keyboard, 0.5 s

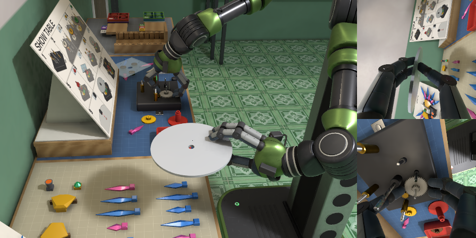R -27 592 1030, -3 100 0, 98 3 -18, 42, tips 0 -30 129, 12 29 131, -12 29 131. L 89 448 603, -91 -17 37, -16 98 7, 0, tips 0 9 144, 12 -7 146, -12 -6 146. Base. Camera 625, 1 56 83, 100 -2 0

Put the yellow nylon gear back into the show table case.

R> a5 r57 s9 z2 index 0 1 0 middle 0 1 0
